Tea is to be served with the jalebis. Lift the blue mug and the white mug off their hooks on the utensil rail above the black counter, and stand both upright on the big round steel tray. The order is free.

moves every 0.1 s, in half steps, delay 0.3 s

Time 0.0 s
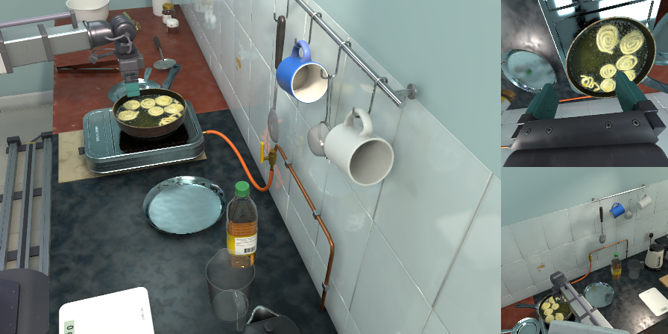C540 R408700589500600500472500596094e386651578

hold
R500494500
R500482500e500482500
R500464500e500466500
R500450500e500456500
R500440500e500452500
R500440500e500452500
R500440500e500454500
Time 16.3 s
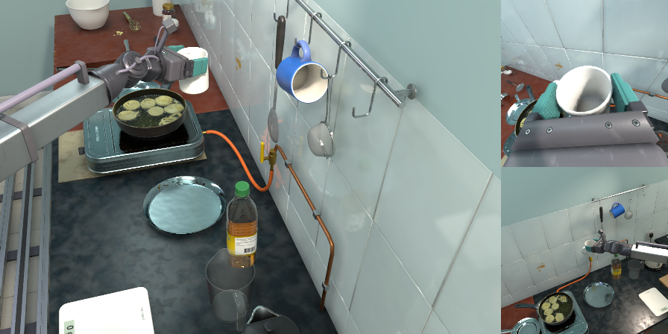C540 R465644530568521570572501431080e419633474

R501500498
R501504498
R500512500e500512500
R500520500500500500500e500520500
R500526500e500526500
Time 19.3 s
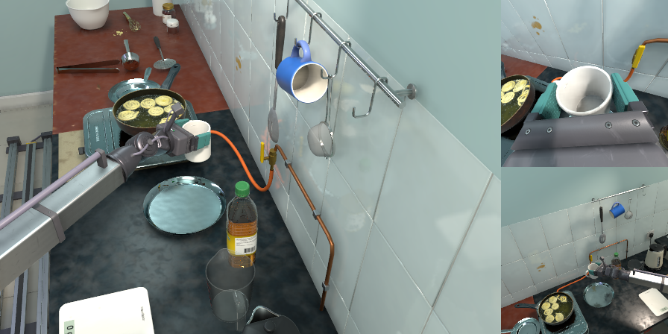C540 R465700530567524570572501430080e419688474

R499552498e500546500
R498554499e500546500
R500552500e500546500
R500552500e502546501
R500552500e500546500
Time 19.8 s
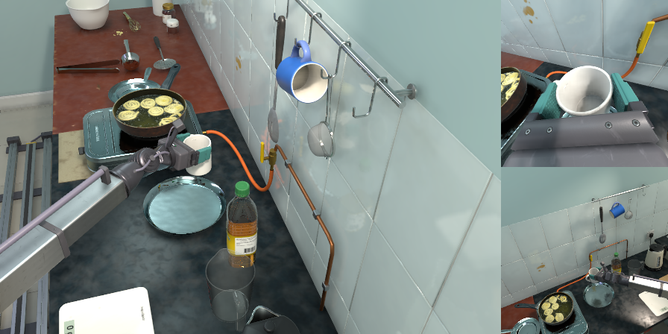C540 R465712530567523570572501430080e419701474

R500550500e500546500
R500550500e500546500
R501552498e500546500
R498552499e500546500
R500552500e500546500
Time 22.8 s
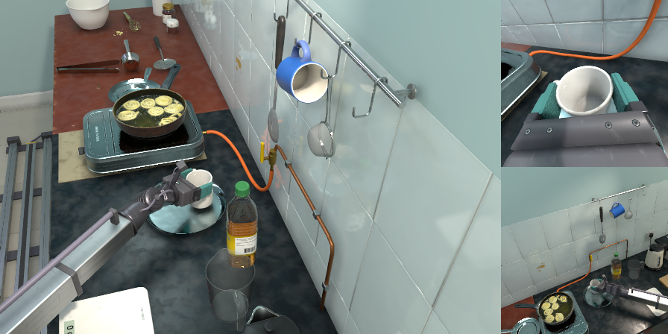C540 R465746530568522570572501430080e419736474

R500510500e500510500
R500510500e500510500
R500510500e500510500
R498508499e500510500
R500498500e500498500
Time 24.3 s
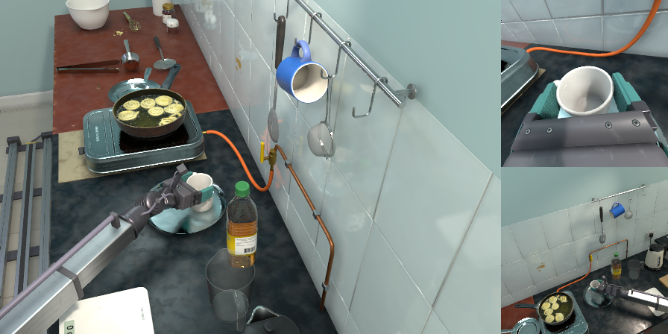C540 R465750530568522570572501431084e419739474

hold
hold
hold
R500496500
R500488500e500490500
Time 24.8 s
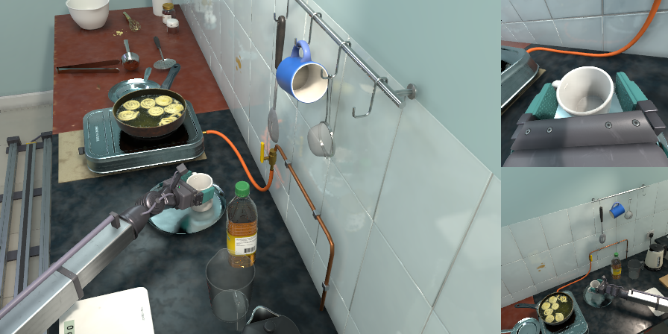C540 R465749530568522570572501431094e419739474

R500480500e500480500
R500474500e500474500
R500468500e500468500
R500460500e500462500
R500454500e500456500
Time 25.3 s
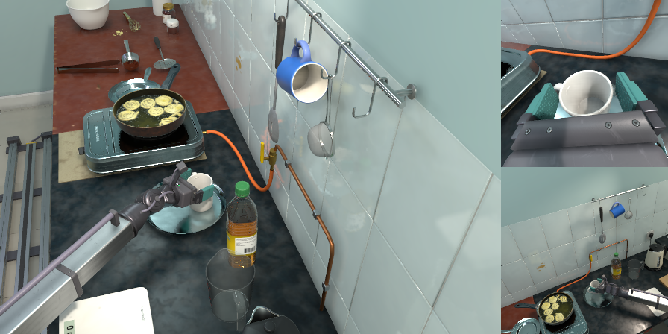C540 R465747530568522570572501431094e419737474

R500448500e500454500
R500444500e500454500
R500440500e498454499
R500442500e500454500
R500444500e500454500
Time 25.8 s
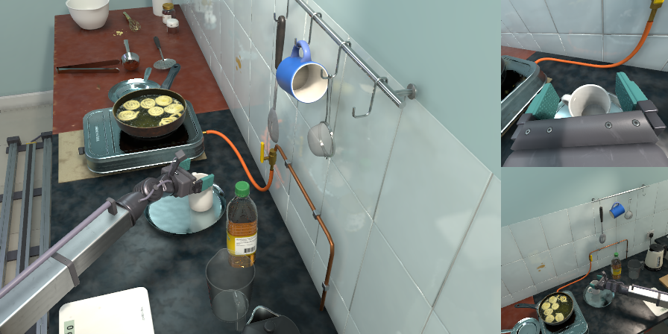C540 R465736530568521570572501431094e419727474

R500448500e500454500
R500446500e500454500
R500446500e500454500
R500448500e500454500
R500448500e500454500
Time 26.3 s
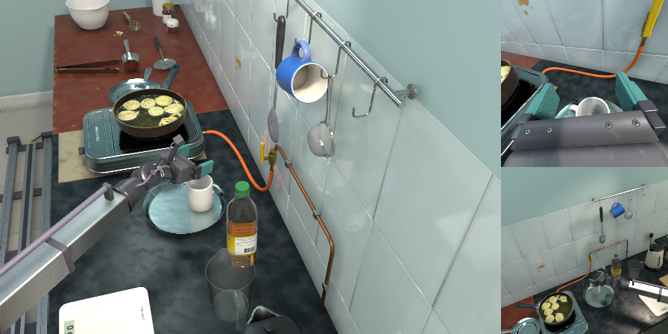C540 R465722530568520571572501431094e419714474

R500446500e500454500
R500446500e500454500
R500446500e500454500
R500448500e500454500
R500448500e500454500
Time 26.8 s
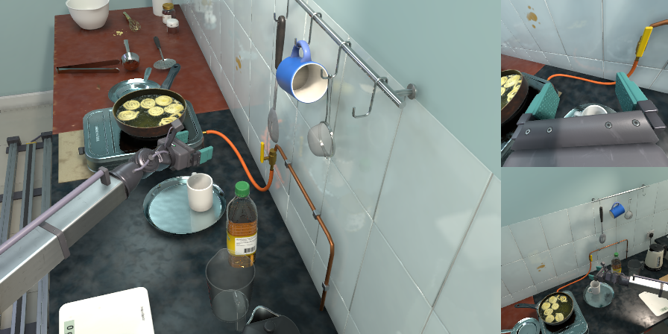C540 R465710530568520571572501431094e419702474

R500448500e500454500
R500446500e500454500
R500444500e500454500
R500444500e500454500
R500450500e500454500
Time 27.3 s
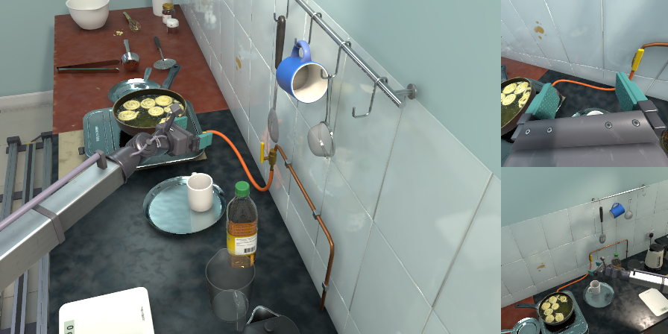C540 R465699530568520571572501431094e419689474

R500450500e500454500
R500446500e500454500
R500444500e500454500
R500448500e500454500
R500446500e500454500
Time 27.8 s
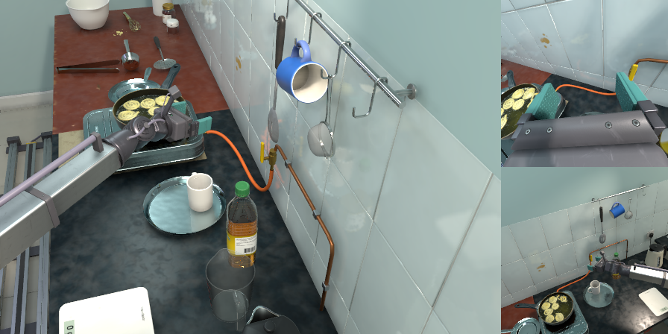C540 R465685530568520571572501431094e419677474

R500448500e500454500
R500448500e500454500
R500446500e500454500
R500446500e500454500
R500448500e500454500
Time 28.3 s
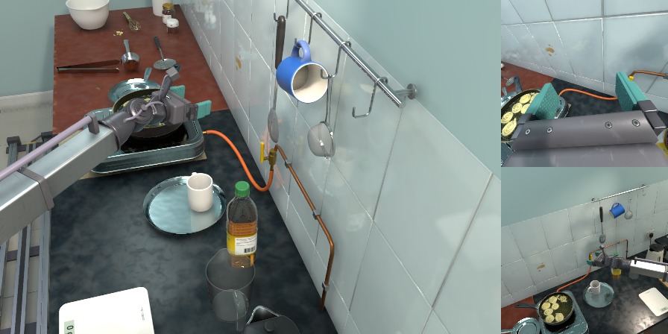C540 R465673530568520571572501431094e419664474

R500448500e500454500
R500448500e500454500
R500450500e500454500
R500454500e502454501
R500462500e502456501
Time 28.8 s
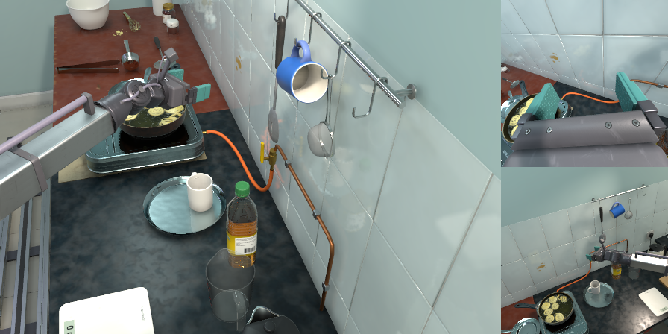C540 R465660530568520571572501431094e419652474

R500472500e502468501
R500480500e500480500
R500488500e500488500
hold
hold
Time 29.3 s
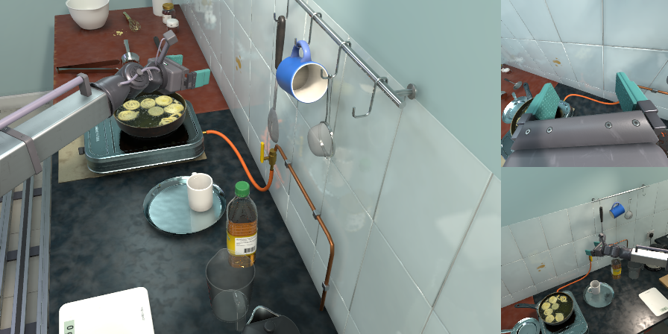C540 R465651530568522570572501431094e419640474

hold
R513496485506502502496
R528492467513502506500
R545486444520504510500
R554480428528506512500
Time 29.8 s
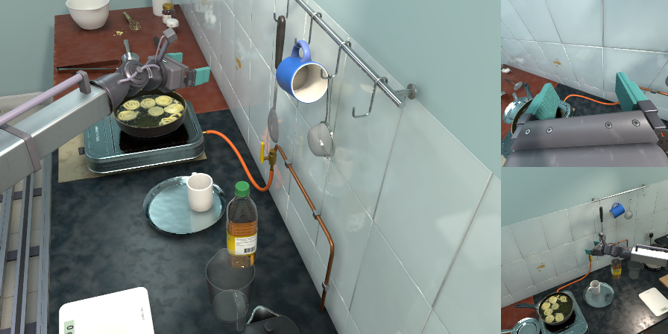C540 R465649530568522570572501430094e419639474

R560476415532508513500
R562476408533506514500
R563474404533506514500
R561474403536506513500
R558472402536504513500
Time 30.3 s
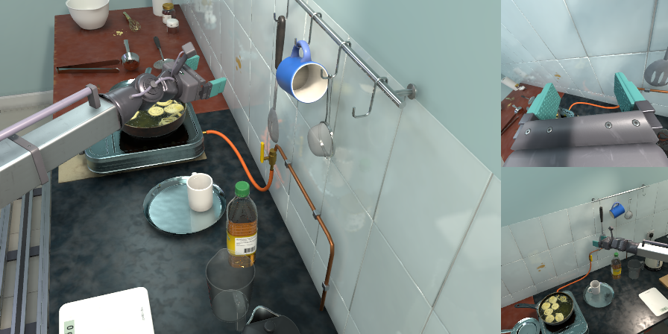C540 R478645513569513571567523430090e428639460

R558474400536504513500
R559474398536502513500
R559474398536502513500
R557472396536500513500
R553472397536498513500
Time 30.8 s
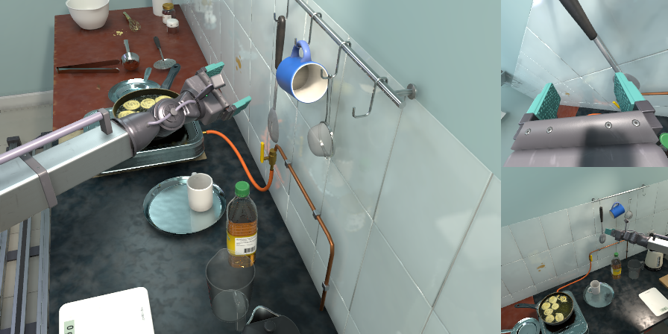C540 R493639488571499570560552440090e439639438

R551472396536498513500
R549474397535496514500
R544476407532494513500
R537480417528494510500
R527484437521496508500
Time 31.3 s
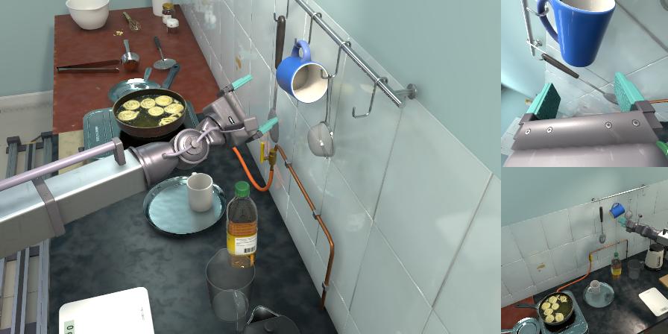C540 R505632464571486569554573459090e450639416

R517490457513498506500
R508494479508500502500
R502498492
hold
hold
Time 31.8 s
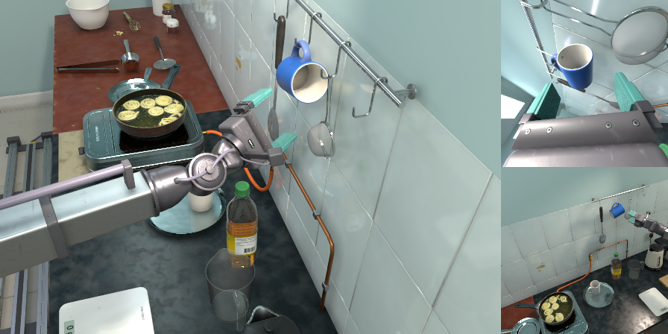C540 R514628444570478568548585479090e457639400

R513492512503500497500
R526482526507500492500
R539474538512500487500
R543470544513500485497
R539472538512500487500
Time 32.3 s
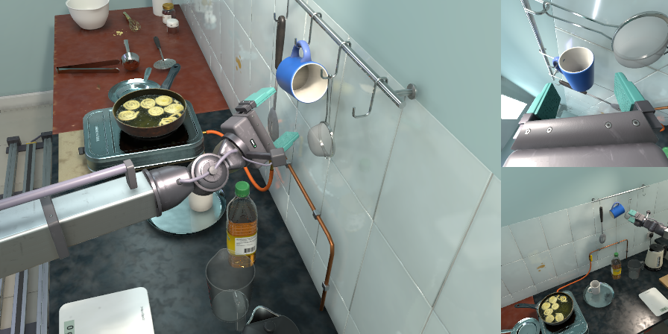C540 R515627445570475567549585481090e458639400

R530476532509500490500
R524480524509500492500
R523482521509500492500
R521484521506500493500
R518486518506500493500
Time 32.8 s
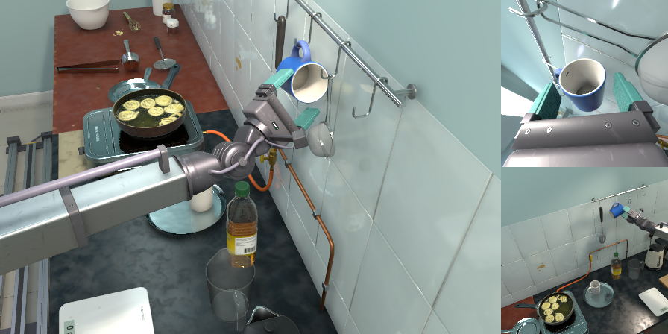C540 R524621454567462564557581488087e470639410

R511490512
hold
hold
R498500499500500500460
R500500500500500500460
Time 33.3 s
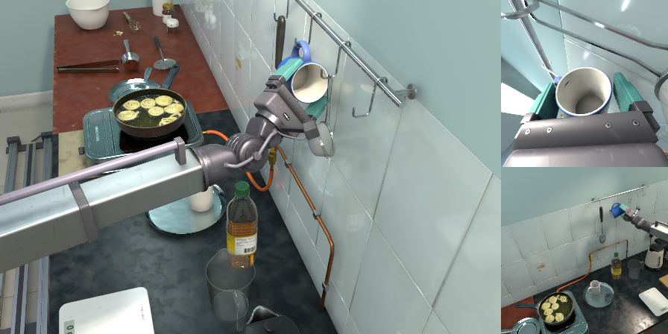C540 R529617459564455562562578493087e476639416

R500500500500500500460
hold
R500500500500500500460
R500500500500500500490
R500500500500500500490
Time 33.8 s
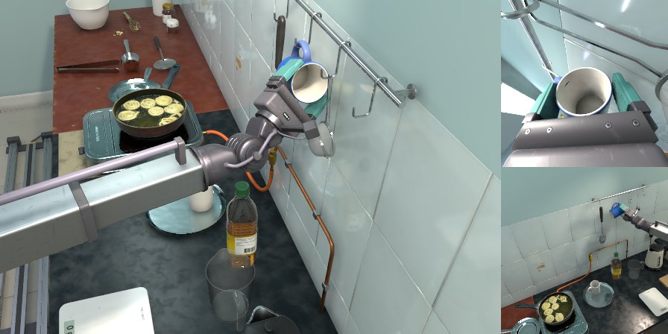C540 R529617459564455562562578493080e476639416

R500500500500500500490
hold
hold
hold
hold
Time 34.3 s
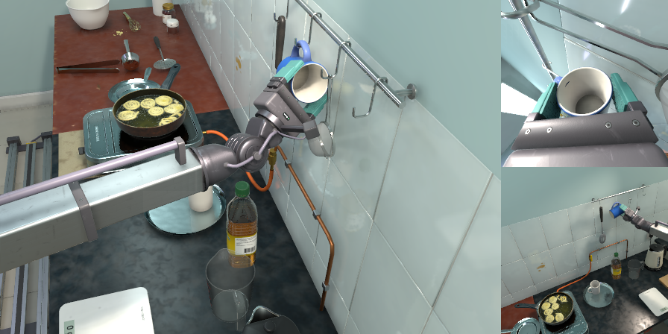C540 R529617459564455562562578493079e476639416

R502496501501498498500
R504492501503498497500
R504488501504498495500
R504488501504498495500
R503488503504496495500
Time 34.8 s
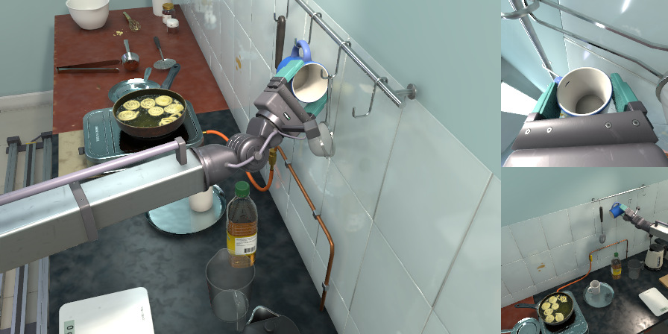C540 R529617459563454562563577493079e476639416

R503488503504496493500
R504488501504498493500
R504488501506498493500
R504488501506498495500
R502490501504498495500
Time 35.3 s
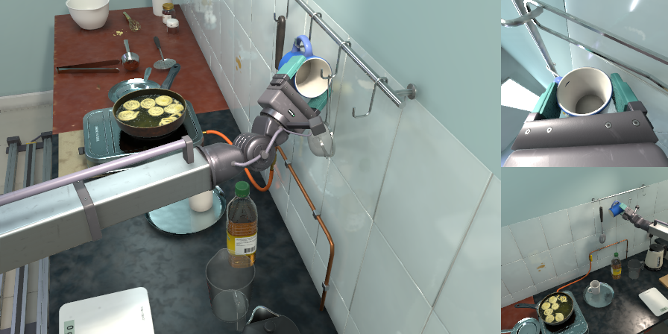C540 R530614460559449563567574497079e479639417

R500490500504498495500
R498490499504498495500
R488492497504498495500
R477494493503498497500
R469496491502498499500
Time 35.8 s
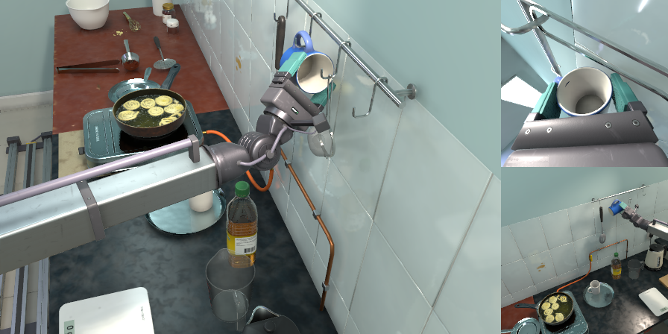C540 R531612460555444562570571501079e482639417

R465498490
R460498488502498501500
R450498487
R432498484500498500500
R420502487498498499500
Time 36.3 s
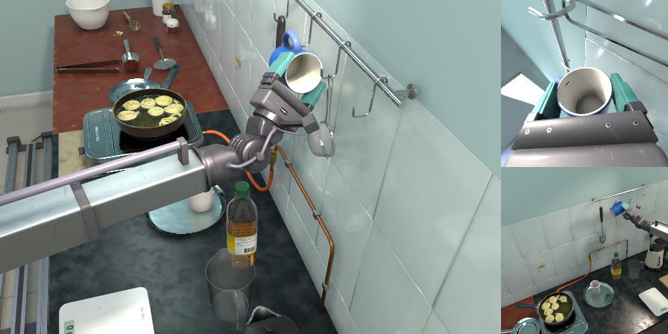C540 R524611458554443562572570502079e477639416

R417510513490502499500
R423520544481506501500
R437530573473510500500
R449536589469510499500
R452540594465510498500
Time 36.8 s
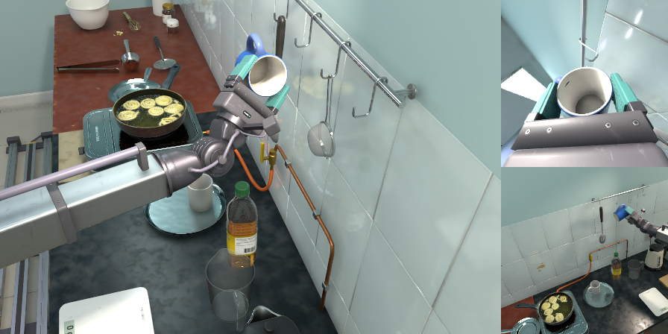C540 R506613458554446565572570498079e461639412

R448542593463510498500
R444540586464508496500
R441540583464506496500
R440540578464504496500
R436542575464502494500
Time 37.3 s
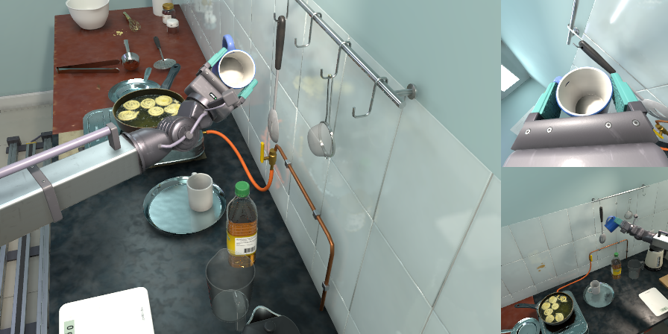C540 R492622480560466573571564471079e445639427

R434540570464502494500
R430540567464500494500
R429542565465498492500
R429540558465498492500
R429538552465498492500
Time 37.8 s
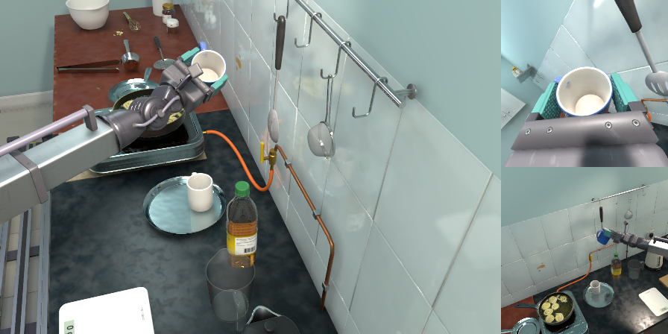C540 R476633499561488578573547450079e431639441

R427534550465496490500
R426536547467494491500
R425538545467492491500
R427534537469492491500
R433530530471492492500
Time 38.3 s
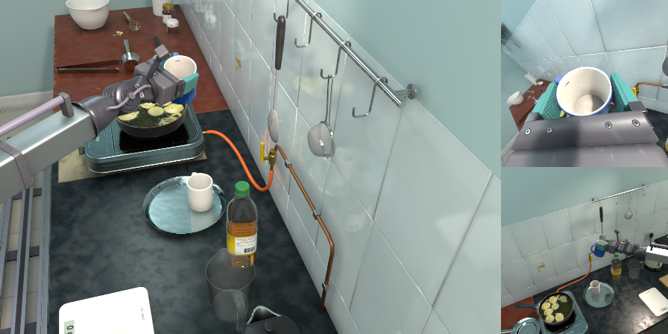C540 R458643513559508580577522440079e416639453

R450522523477494493500
R466514515485496496500
R481508507492498500500
R493502502496498501500
hold
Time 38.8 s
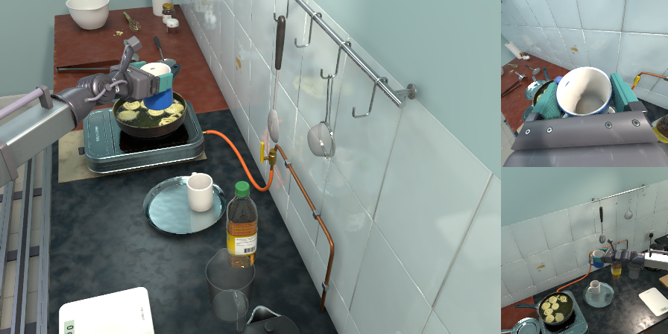C540 R443650521556523580581503442079e403639460

hold
hold
hold
R501504498
R501510498e498514499
